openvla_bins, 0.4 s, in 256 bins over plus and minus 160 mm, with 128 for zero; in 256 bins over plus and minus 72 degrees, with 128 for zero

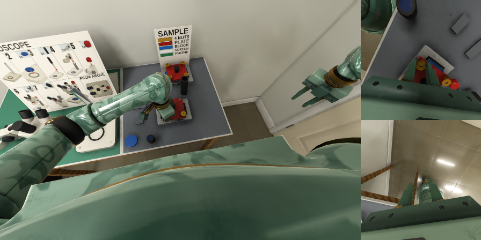R 497 -81 512, 0 39 92, 65 70 -30, 37. L -71 -16 569, 0 41 91, -57 -75 33, 24. Base. Camera 575, 0 -40 -92

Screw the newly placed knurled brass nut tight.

128 128 128 128 128 128 85 128 128 128 128 139 153 0 128 128 128
